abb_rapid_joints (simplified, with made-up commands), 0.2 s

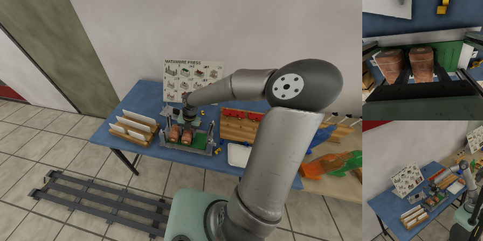R joints 9 27 46 116 -18 53 48, 393 215 875, -15 0 -99, -1 -100 0, 62. Torso joints 441. Base. Head 12 50. Camera 8 167 1449, 63 14 -76, 22 -98 0
MoveAbsJ [9.1,27.5,46.4,116.5,-18.4,52.6,48.0], v10, fine, tool0;
g_MoveTo 61.9;
Set_torso [441.0];
Set_base [0.0,0.0,0.0];
Set_head [12.4,49.6];

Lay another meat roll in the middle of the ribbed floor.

MoveAbsJ [9.8,26.1,47.1,116.0,-17.2,54.1,47.1], v60, fine, tool0;
Set_base [0.0,0.2,0.0];
